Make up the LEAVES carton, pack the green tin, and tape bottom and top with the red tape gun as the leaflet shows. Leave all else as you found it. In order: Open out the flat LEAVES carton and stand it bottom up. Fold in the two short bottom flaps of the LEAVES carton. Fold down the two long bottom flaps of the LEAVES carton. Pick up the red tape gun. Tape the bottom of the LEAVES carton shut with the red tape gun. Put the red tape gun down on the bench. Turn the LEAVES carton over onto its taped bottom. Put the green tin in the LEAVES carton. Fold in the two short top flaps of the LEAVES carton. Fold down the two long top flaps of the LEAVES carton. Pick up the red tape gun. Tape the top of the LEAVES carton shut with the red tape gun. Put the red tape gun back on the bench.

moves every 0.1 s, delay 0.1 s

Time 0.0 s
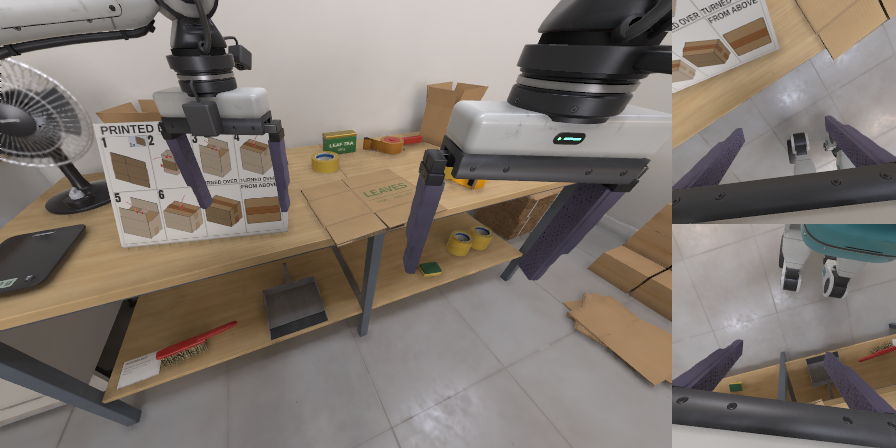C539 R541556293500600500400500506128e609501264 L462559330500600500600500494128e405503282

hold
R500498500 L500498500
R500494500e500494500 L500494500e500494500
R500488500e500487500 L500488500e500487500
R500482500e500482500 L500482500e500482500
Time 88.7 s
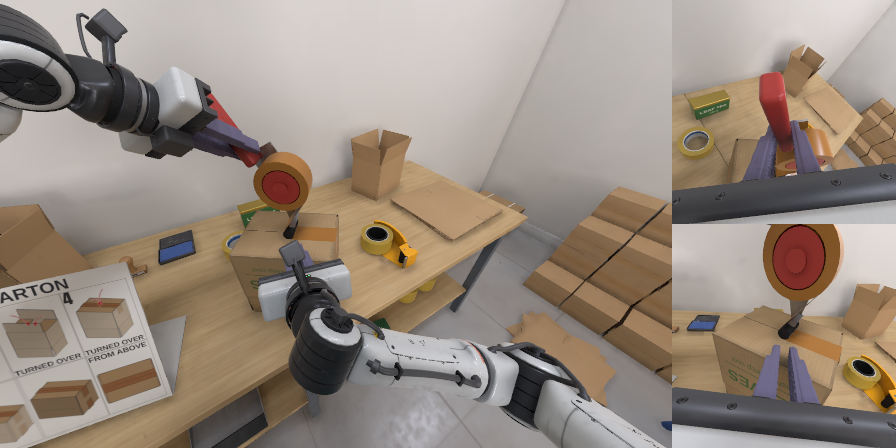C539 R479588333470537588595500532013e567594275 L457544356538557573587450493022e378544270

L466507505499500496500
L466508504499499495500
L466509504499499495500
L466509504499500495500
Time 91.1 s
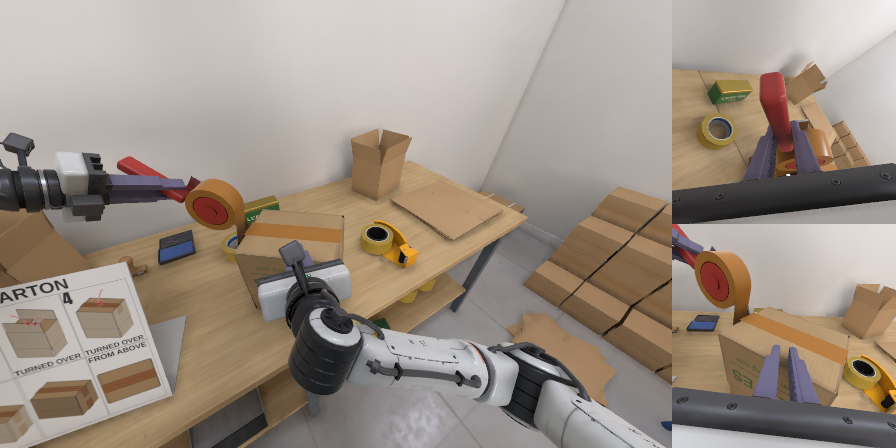C539 R479588333470537588595500532013e567594275 L414568360556541572563422495022e365543237

L517494499500501506500
L519488499500501508500
L519487499501501508500
L518487499501500508500
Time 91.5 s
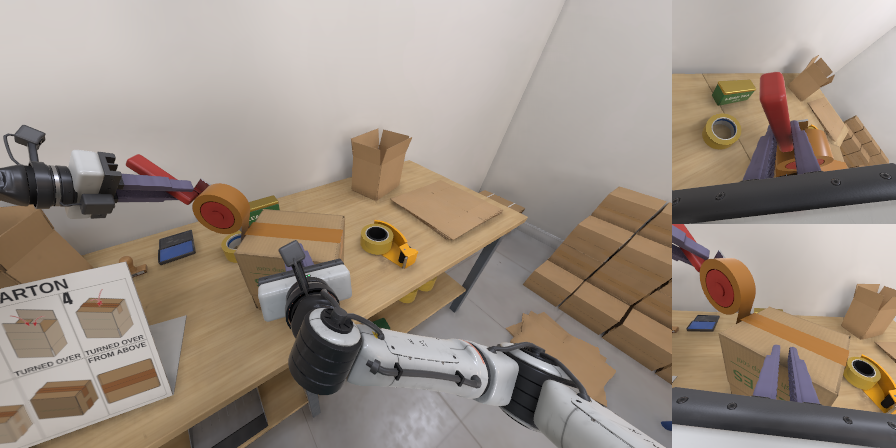C539 R479588333470537588595500532013e567594275 L418567359551547572572431495022e365543239

L513487500501500507500
L497488501
R501505500 L479490503500500499500
R501497498 L475489503
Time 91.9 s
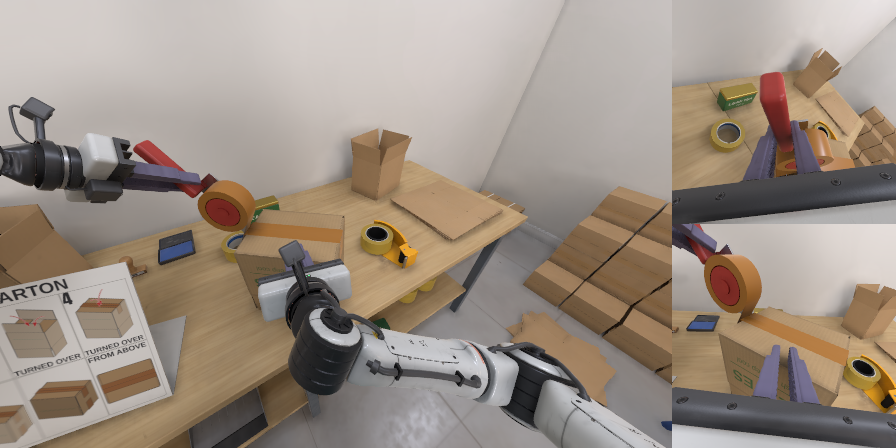C539 R479588333470537588595500532013e567594275 L422562359545553572580440494022e365544242

R501486497 L483484502
R502476496 L488480501
R502475495 L490482500
R501485496 L493489500
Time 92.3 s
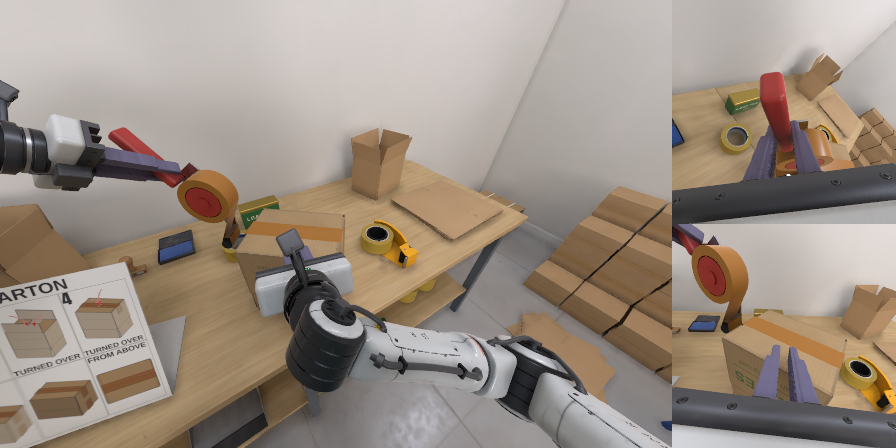C539 R479583332471539587595500532013e565592277 L414556359545553572580440494022e365544241

R500495499
hold
hold
hold
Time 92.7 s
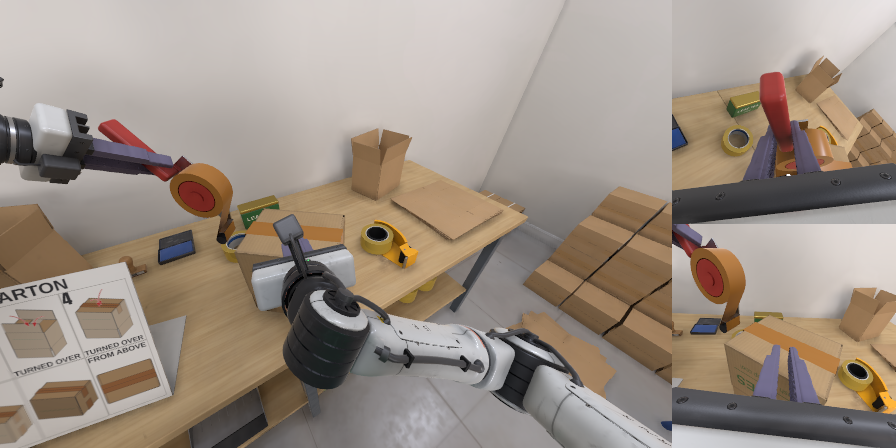C539 R480579331471539587595500532013e564590278 L412554360545553572580440494022e366543242

hold
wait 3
R501497499502500505540 L503498495500504501500
R501493497505500511540 L507499489500509504500
R502488492508499521540e520521480 L515500480501516510500
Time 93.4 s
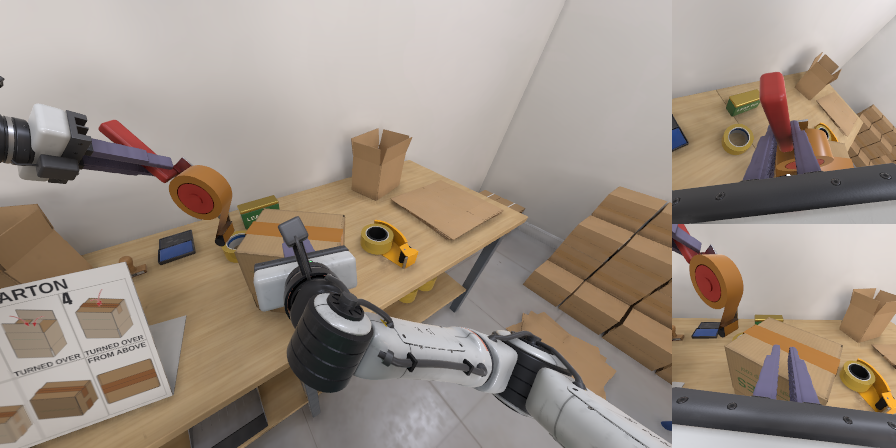C539 R480578331469536588595504532013e565591278 L413554358547554570581442491022e366543242

R504484488510497531540 L521503471501523517500e500499506
R508483483508492538527 L527508463501528522500e502498508
R512486479505488540500 L530513459503531526500
R516492476500484539500 L530521458504531529500
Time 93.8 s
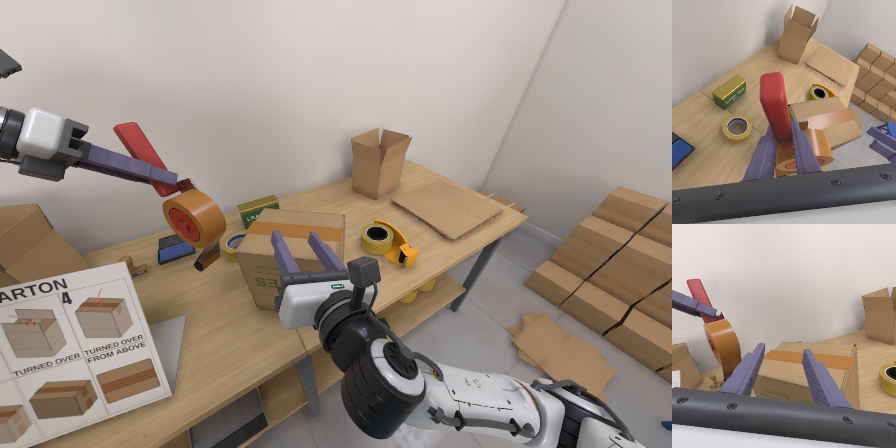C539 R482572325452506587580544541059e578601265 L422557345551568552585467460022e366543244

R517499474494480536500 L530525460504530529500
R519507474486476531500 L530529462504529529500
R521514474479474527500 L529533464504528530500
R521520475472473523500 L528537467504526530500
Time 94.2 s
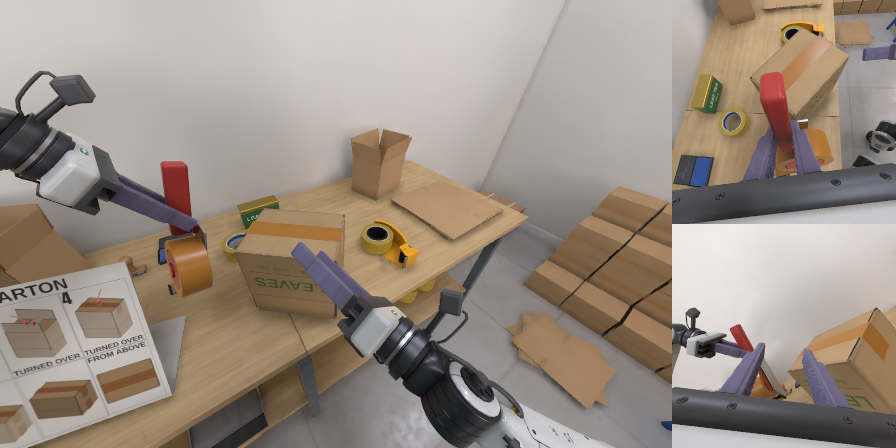C539 R492574313426488566527585545059e608600238 L437571326531588537559512421022e369545253

R520524476467473519500 L527539469504525530500
R519526479462474515500 L525542472503524530500e526509543
R517528481459476511500 L524544474502522530500e534510549
R516528486460480506500e524445525 L522544478501521529500e540507551
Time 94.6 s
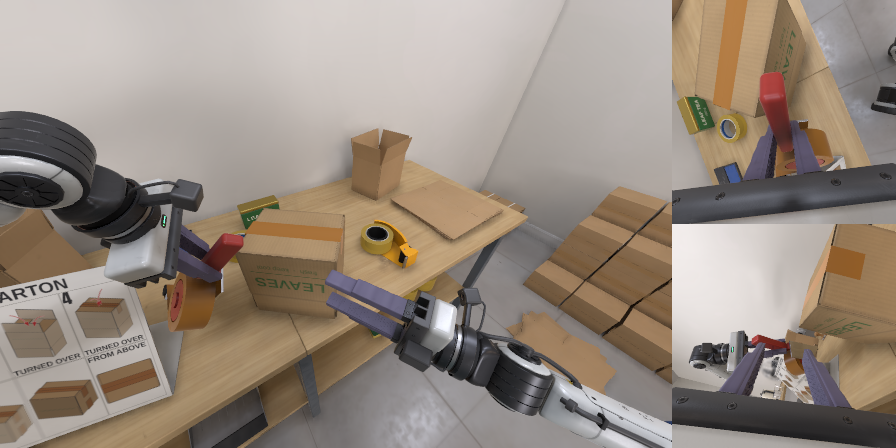C539 R499584304409496541497600503059e623585236 L447587315504593536521534408022e375548265

R514528489461482503500e512455526 L519544481501520528500e547508549
R511529490460484500500e504463528 L516545485500518527500e550505544
R509529491459485497500 L513546488499517526500e552498539
R507529493458486495500 L506549495497517526500e554489534
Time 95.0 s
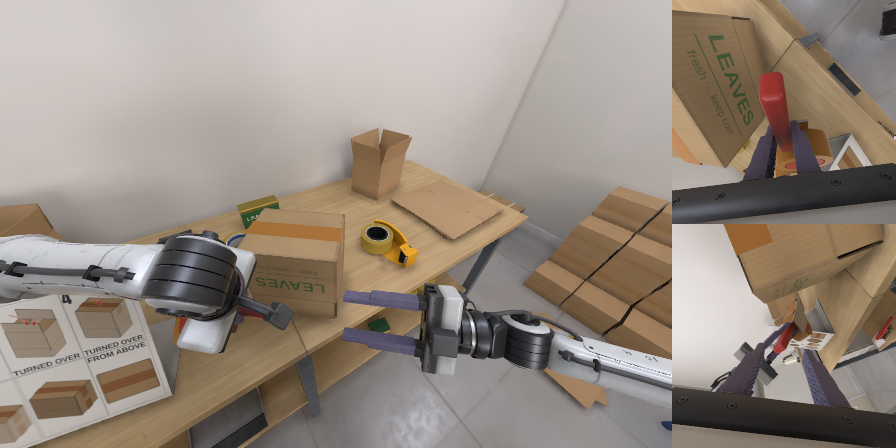C539 R505596299402510515500583445059e630566247 L455607307476588540478535409022e394552286

R505529495457488494500 L499553502494517527500e557485529
R502529498456489492500 L486552513492515526500e545490519
R500528499456490490500 L476546521491513522500e524501508
R498523500465493490500 L474533521492509514500
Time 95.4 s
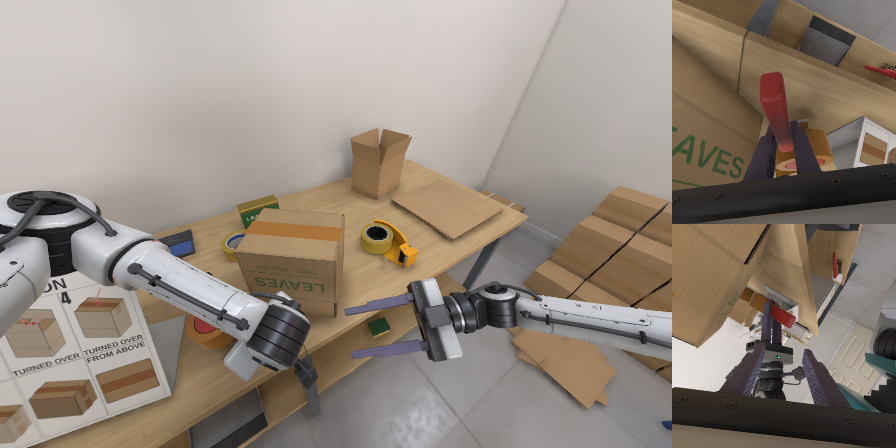C539 R507609298403520486520532407059e623558263 L452630311453578541447512416022e416547298

R498515501476496493500 L479519516495505508500
R499507500488498496500 L488515508e498513497
L496519502499500502500e504519498
L499518500
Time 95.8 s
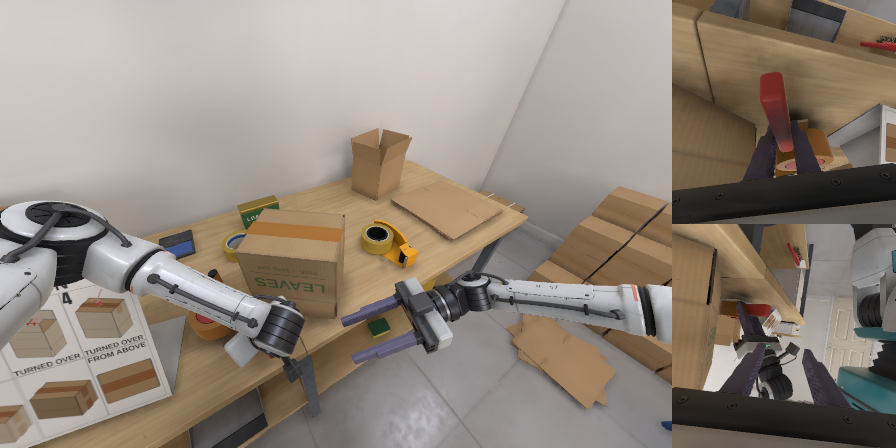C539 R507615298406523474527500404059e615557273 L445641317449576539440501420022e415550298

R500500500500500500500 L500513499
hold
L501502498500500501500
hold
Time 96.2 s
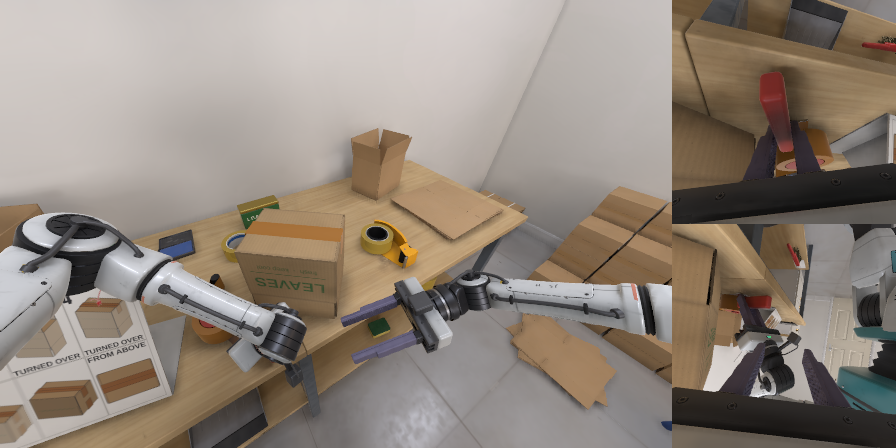C539 R507614298406523474527500404059e614556273 L445645317448576540440501420022e417555298

hold
L500499500
hold
hold
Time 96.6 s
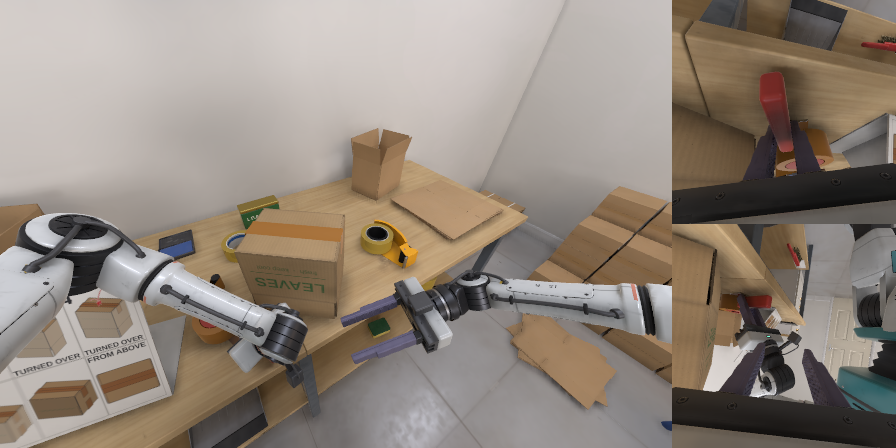C539 R507614298406523474527500404059e614556273 L445645317448576539440501420022e417555298

hold
L500499500500500499500
hold
hold
hold
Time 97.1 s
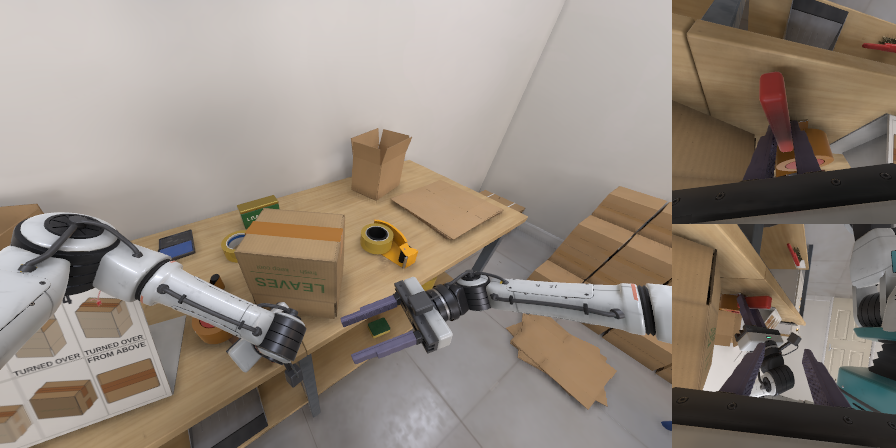C539 R507614298406523474527500404059e615556273 L445645317448576540440501420022e416555298

hold
L500501500500500501533
hold
hold
hold
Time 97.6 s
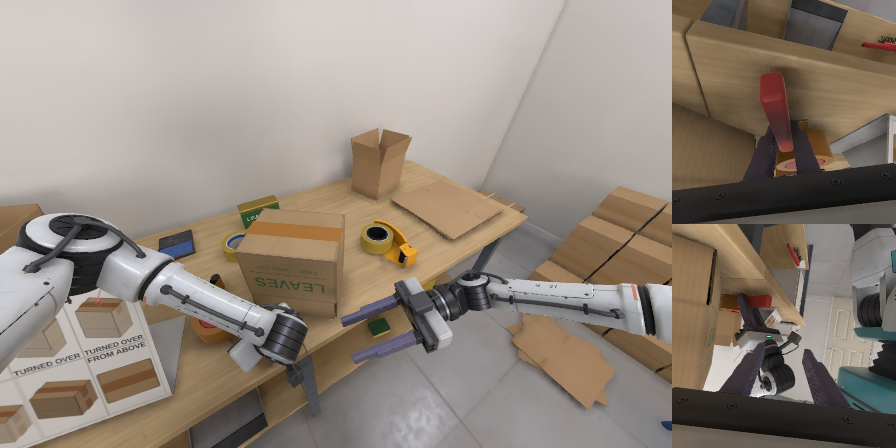C539 R507614298406523474527500404059e614556273 L445645317448575540440501420032e417555298

hold
hold
L503494497
L509483492
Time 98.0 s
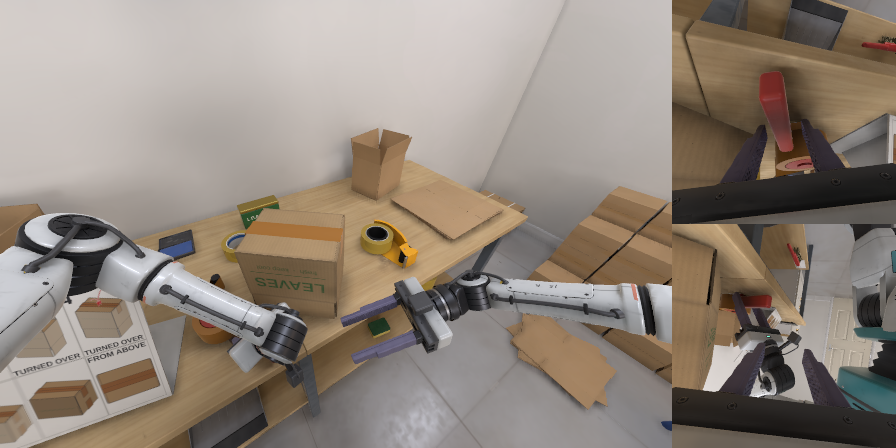C539 R507614298406523474527500404059e615556273 L446644317448576540440501420055e417555298

L514475489
L515472489499500501500
L511478492
L505490496
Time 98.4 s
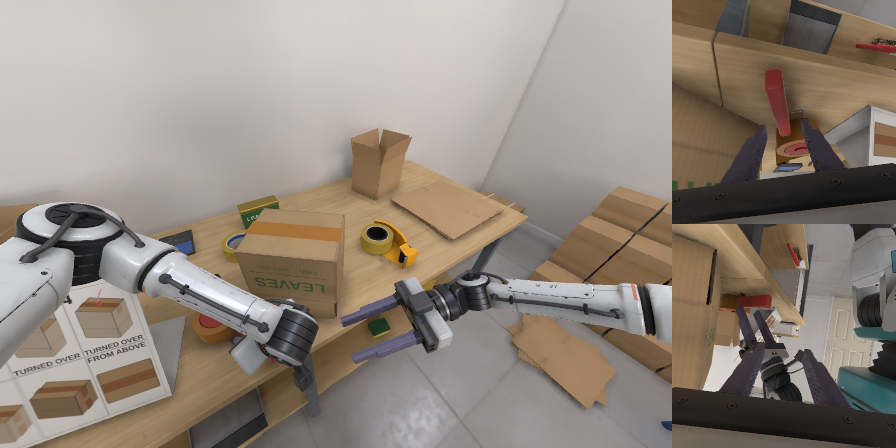C539 R507614298406523474527500404059e614556273 L451635313448576539440500420055e420552299

hold
hold
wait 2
L500500500501498495505
L499500501501496488500
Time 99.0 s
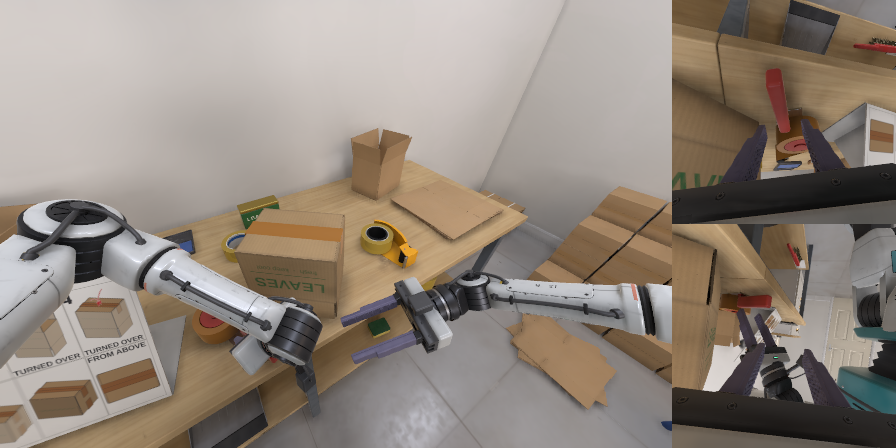C539 R507614298406523474527500404059e614556273 L452633312447576539440499420055e421551300

L498500501501494479500
L497499500501491470500
L497496500502487463500
L497493501502483459500e422492436
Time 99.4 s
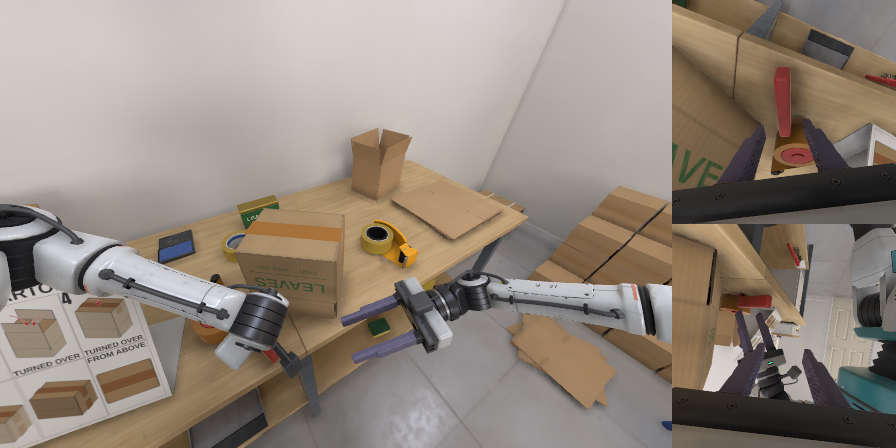C539 R507614298406523474527500404059e614556273 L451633312474590536455522414060e393548286

L497491501502481458500
L496488502503481460500
L495485501504481462500
L494482501505480463500
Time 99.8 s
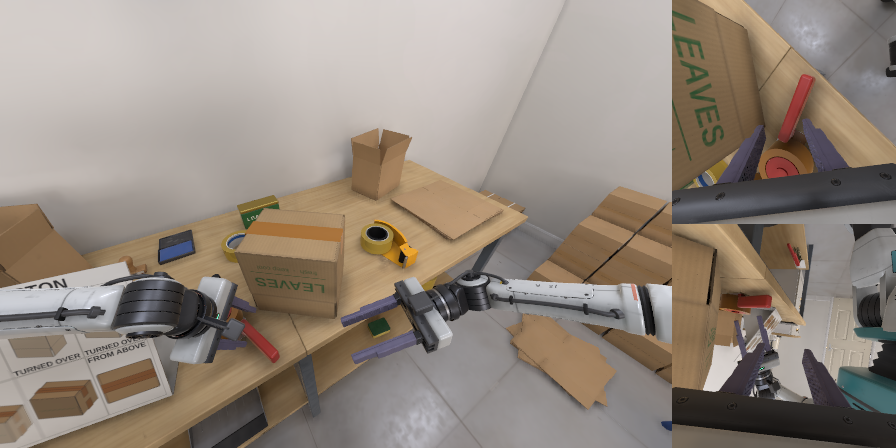C539 R507615298406523474527500404059e615556273 L449629313520590540501540409060e369546252

L491480502506480464500
L490477502507481466500
L490478501507484471500
L490479500507488477500
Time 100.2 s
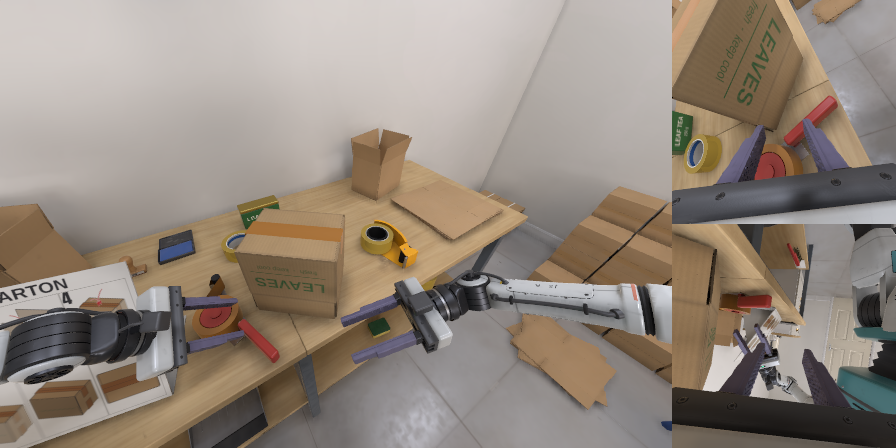C539 R507614298406523474527500404059e615556273 L445619313547567558547536420060e364542226

L489478499508491480500
L487474497510492480500
L480461493513494478500
L471449489515498478500e514495449
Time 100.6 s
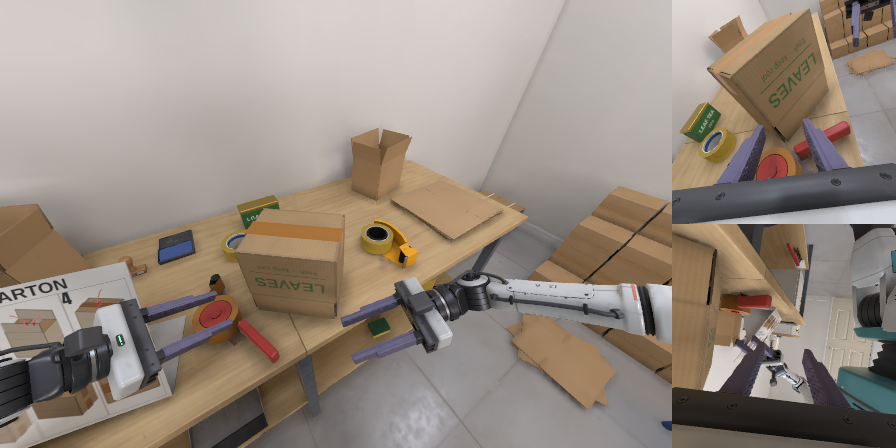C539 R507615298406523474527500404059e614556273 L440611312554545571566529431060e365545210

Re500500500 L464447485513504484500e511474467
L461448483509510490500e508465482
L460451481503515495500e506463492
L459454481497518498500e503467502
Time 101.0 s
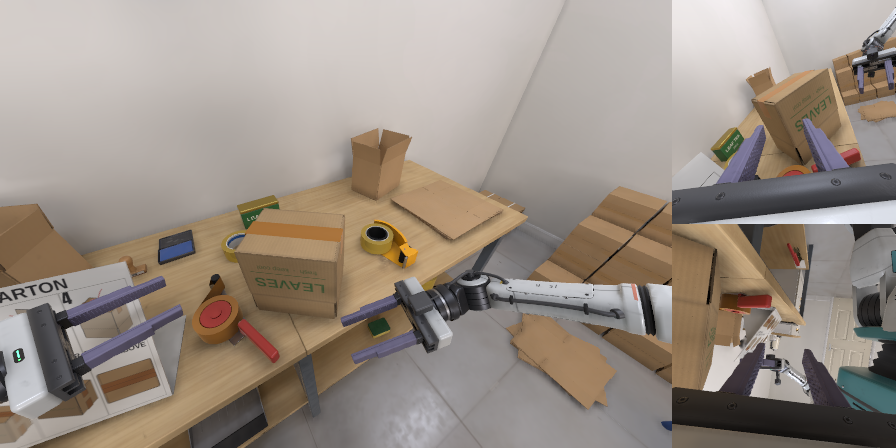C539 R507614298406523474527500404059e615556273 L426588306565517574570524432060e371537193

L458456482493519499500
L457459482491519498500
L459464484491518497500
L462468486491517497500
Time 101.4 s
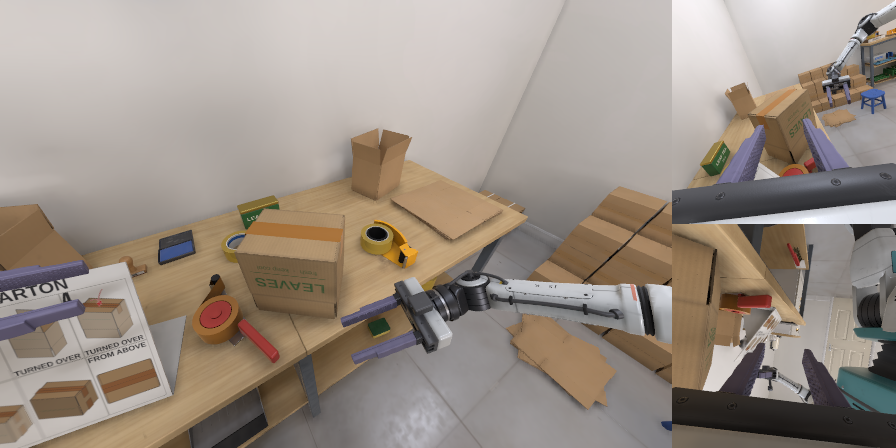C539 R507615298406523474527500404059e614557273 L407570297583521552549516414060e371526196

L469474490492514497500
L476481493494511497500
L484487496496508497500
L491492498498505498500
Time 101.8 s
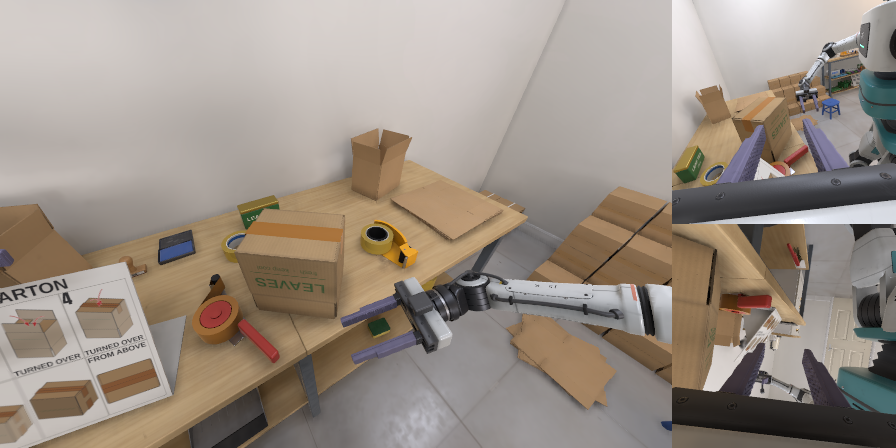C539 R507615298406523474527500404059e614557273 L392559291592524530531503405060e367527207

L497496500
hold
hold
hold
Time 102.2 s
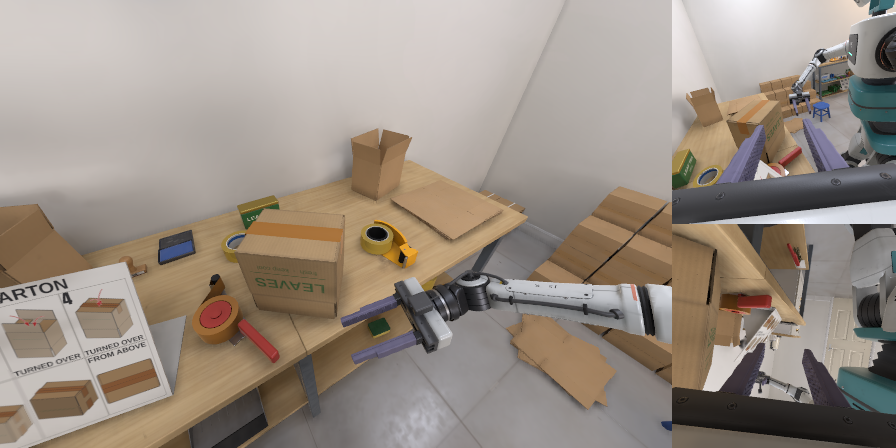C539 R507615298406523474527500404059e614556273 L390556290594522526526500404060e366528211

hold
hold
L500500501
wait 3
B502500496
B508500485
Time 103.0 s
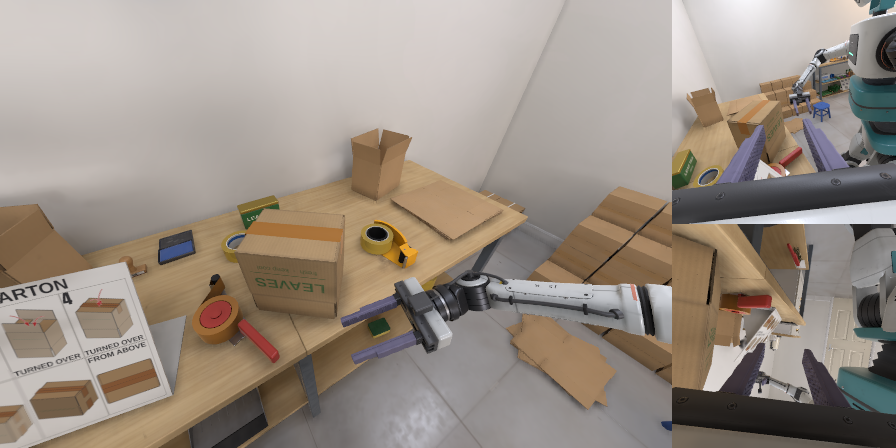C539 R507615298406523474527500404059e614556273 L390556291594522526526500404060e366528211

B516500469
R501501501 L501500503 B524499454
L502500503499501500500 B530498442
B533498435
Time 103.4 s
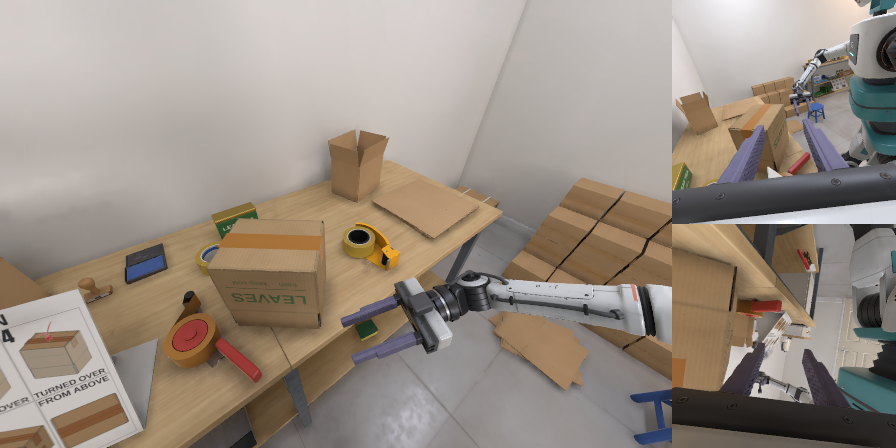C539 R507615298406523474527500404059e615556273 L390556291594522525526500403060e366528211

B535498433
R501500500 L500500500 B534498435
B530498440
R500500500 B525499450
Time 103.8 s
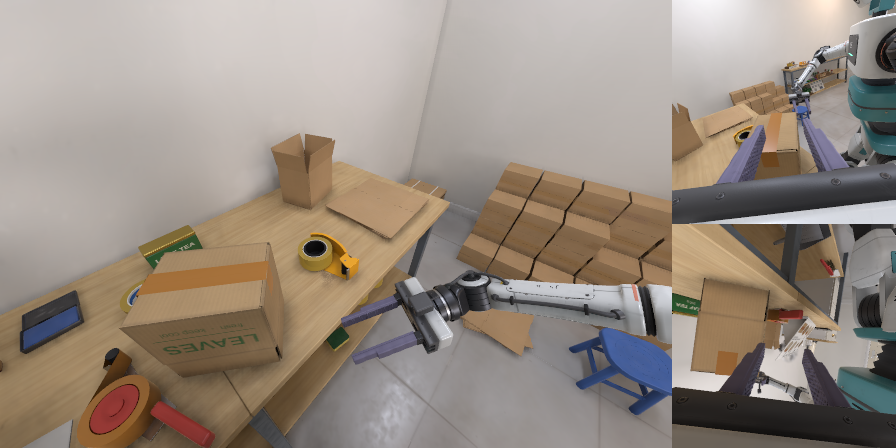C539 R507615298406523474527500404059e613556274 L390556291594523525526500403060e366528206

B518499464
L499500498 B510499480
hold
R499499498 L499499497
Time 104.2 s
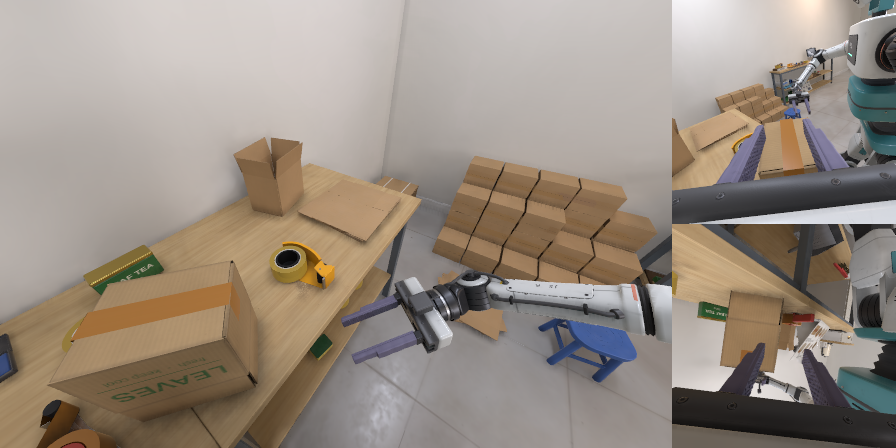C539 R507615298406523474527500404059e614556273 L390556291594523525525500403060e366528211

hold
hold
hold
hold
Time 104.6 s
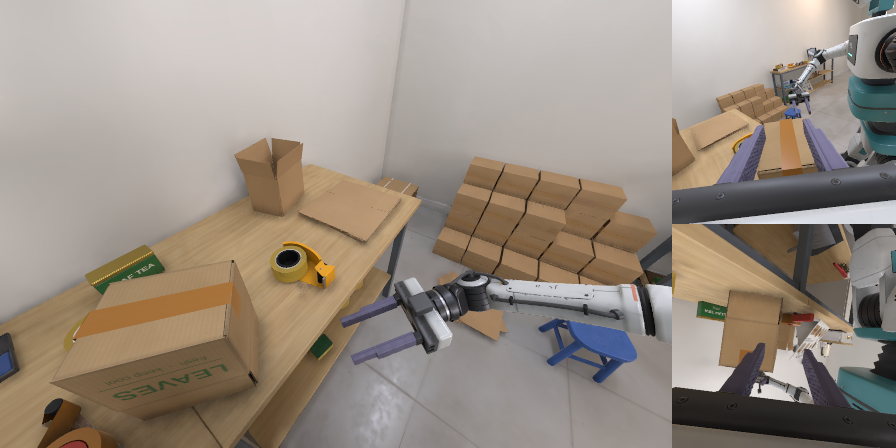C539 R507615298406523474527500404059e614557273 L390556291594523525526500403060e366528211

hold
R492500502 L501510500501499499500
R483501505 L502523501501497498500
R472502509 L500540502502496497500
R463502512 L499553502503496498500
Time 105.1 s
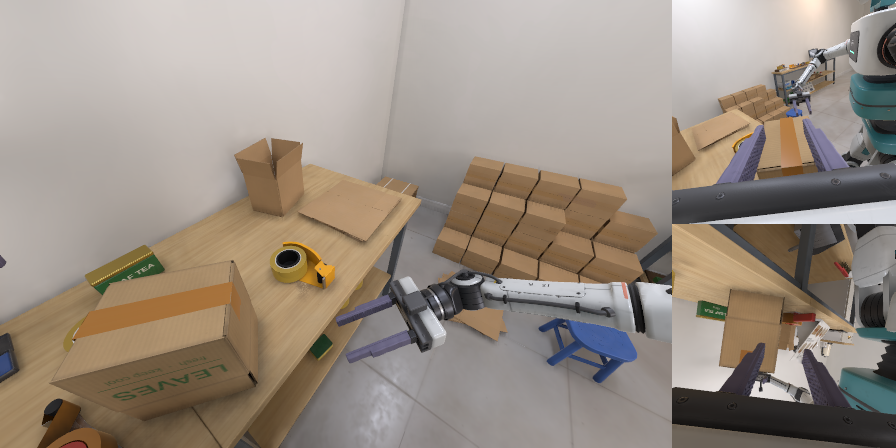C539 R503615299406523474527500404059e612557275 L390561291594521527528500404060e366528211

R458501514 L497559502
R458501514 L494561501500501501500
R458502513 L494562500499503502500
R458502513 L496561500499503503500
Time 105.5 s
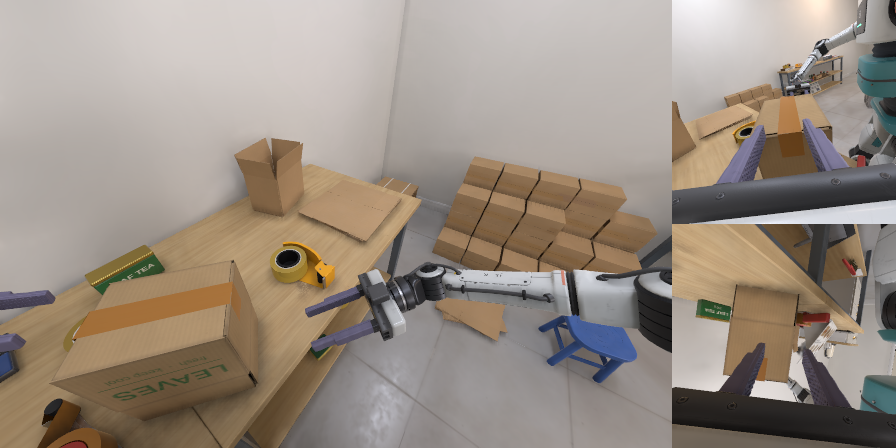C539 R483616305406523474527500404059e596562285 L389589291594518529529502404060e364537224

R461502513 L499557498498502503500
R466502511 L502550497497501502500
R476501508 L504536498
R486500505 L503522499499500501500
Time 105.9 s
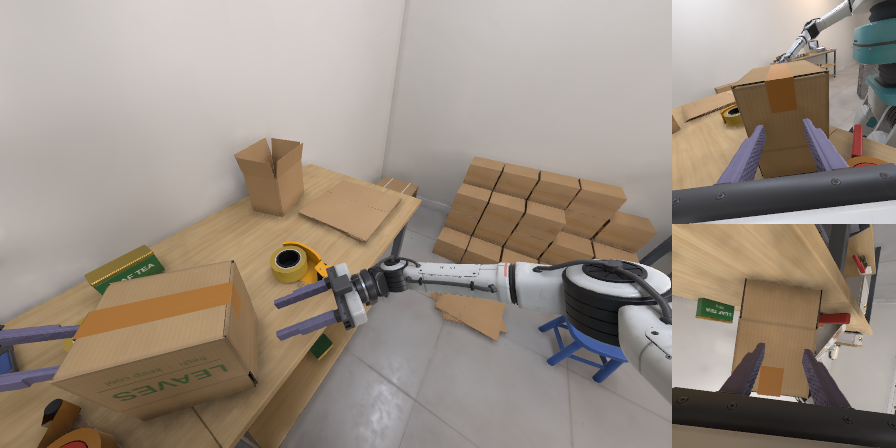C539 R469616310406523473527500404059e585565289 L389611291594521526527501404060e364546233

R494500502 L501510499
R498500501
L500500500
hold
